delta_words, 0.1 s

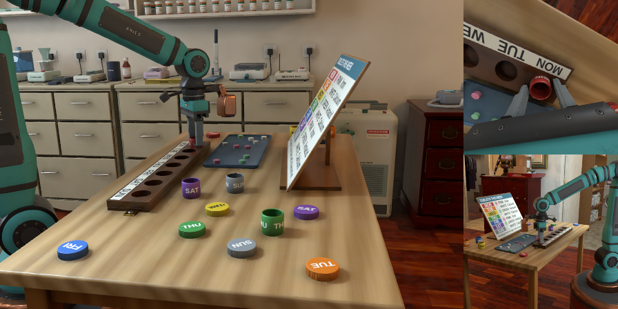R -116 293 1257, 0 100 0, -44 0 90, 50. Camera 1091, -1 26 96, 100 3 0

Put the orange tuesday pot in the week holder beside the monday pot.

R right 6 up 24 away 2 tipaway 0
